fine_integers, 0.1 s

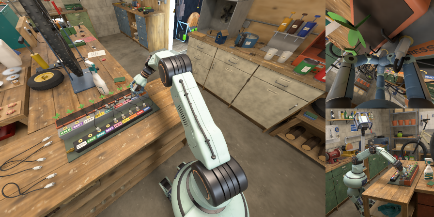R 628 -6 969, 11 67 -74, -98 -5 -19, 1, tips 0 -9 133, 6 3 129, -7 7 133. Base. Camera 31 165 1511, 50 -37 -78, -60 -80 0
62805,-589,96864,-18458,16334,5127,55,0,-868,13253,573,324,12926,-688,665,13307,0,0,0

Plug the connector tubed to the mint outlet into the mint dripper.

62805,-552,94743,-18464,16392,5264,0,0,439,12428,-514,-281,12103,806,-453,11939,1,-7,1
